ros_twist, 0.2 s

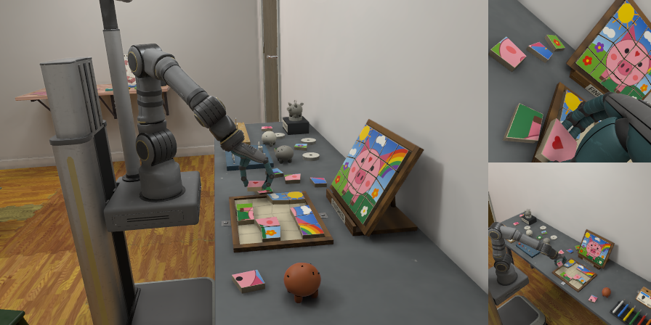R 344 -261 48, -1 2 -100, 95 -31 -1, 35, tips 13 14 104, 20 63 105, 6 62 105. Base. Camera 259 -1147 420, 6 94 -33, 100 -8 -5

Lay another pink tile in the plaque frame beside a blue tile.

twist: {linear: {x: 0.044, y: -0.114, z: 0.000}, angular: {x: -0.02, y: 0.01, z: -1.30}}
gripper: {position: 0.021}
thumb: {thumb_x: 0.000, thumb_y: 0.000, thumb_z: 0.000}
index: {index_x: 0.000, index_y: 0.000, index_z: 0.000}
middle: {middle_x: 0.000, middle_y: 0.000, middle_z: 0.000}
cmd_vel: {linear: {x: 0.000, y: 0.000}, angular: {z: 0.00}}
